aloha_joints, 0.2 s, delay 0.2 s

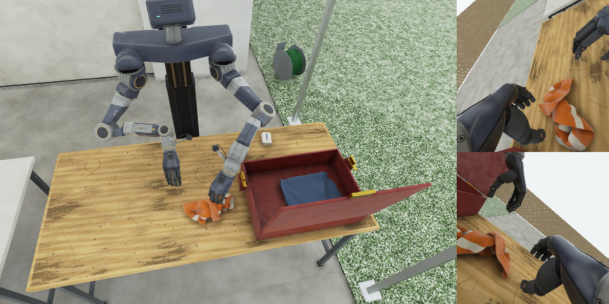R joints 51 42 -113 114 -25 -73 78, 480 -70 145, 49 2 -87, 87 4 49, 57, tips 15 11 125, 21 85 126, 4 82 126, -13 82 122, -27 82 111. L joints 29 72 -70 66 76 -71 -21, 605 109 195, -7 9 -99, -61 78 11, 59, tips 15 -9 125, 21 -85 126, 4 -82 125, -12 -82 122, -27 -83 110. Torso joints 613. Base. Camera 1184 10 1262, -59 13 -80, 18 98 3
[0.498, 1.259, -1.223, 1.156, 1.322, -1.238, -0.361, 0.61, 0.015, -0.009, 0.125, 0.021, -0.085, 0.126, 0.004, -0.082, 0.125, -0.012, -0.082, 0.122, -0.027, -0.083, 0.110, 0.882, 0.739, -1.968, 1.993, -0.440, -1.266, 1.356, 0.60, 0.015, 0.011, 0.125, 0.021, 0.085, 0.126, 0.004, 0.082, 0.126, -0.013, 0.082, 0.122, -0.027, 0.082, 0.111, 0.613, 0.000, 0.000, 0.000]

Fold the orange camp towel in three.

[0.321, 1.259, -1.194, 0.843, 1.388, -1.213, -0.663, 0.50, 0.015, -0.016, 0.124, 0.021, -0.079, 0.126, 0.004, -0.076, 0.125, -0.012, -0.077, 0.122, -0.027, -0.080, 0.110, 0.811, 0.596, -2.041, 1.763, -0.795, -1.259, 1.581, 0.51, 0.015, 0.013, 0.125, 0.021, 0.078, 0.126, 0.004, 0.077, 0.126, -0.013, 0.077, 0.122, -0.028, 0.090, 0.109, 0.613, 0.000, 0.000, 0.000]
